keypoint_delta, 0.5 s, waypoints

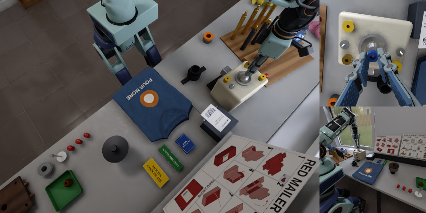R 345 536 360, 1 100 -1, -53 -1 -85, 19. Base. Camera 759, -4 93 36, 100 4 0

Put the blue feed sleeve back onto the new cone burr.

R500512499497500496503500506 B500500500
